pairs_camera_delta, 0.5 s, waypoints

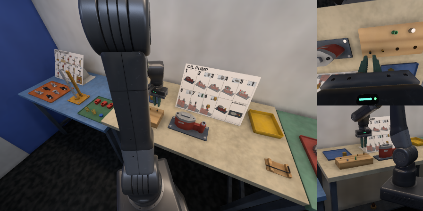R -10 -10 729, 0 72 69, -91 -28 30, 14. Camera 1477, 0 -72 -69

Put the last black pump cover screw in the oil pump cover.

position x=+1 y=+33 z=+35 rotation rx=+0.0 ry=+0.4 rz=+0.4 grip=+8
